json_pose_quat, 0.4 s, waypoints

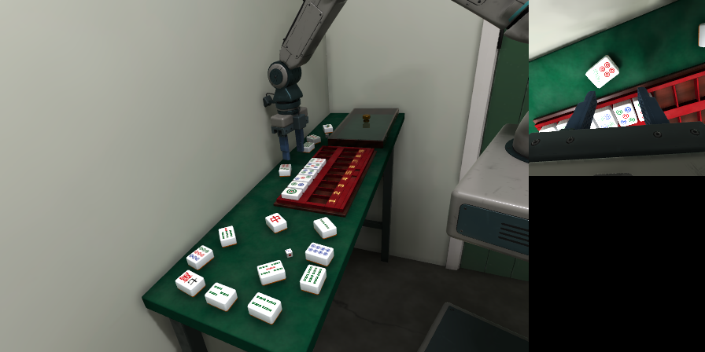R 627 62 69, 0 -1 -100, 3 -100 1, 56. Camera 52 693 421, 68 -59 -44, -70 -70 -14
{"arm": {"position": [0.627, 0.062, 0.069], "rotation": [0.003, 1.000, 0.014, 0.000], "gripper": 0.056}}

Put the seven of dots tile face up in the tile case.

{"arm": {"position": [0.647, 0.082, 0.052], "rotation": [0.001, 0.959, 0.284, 0.000]}}
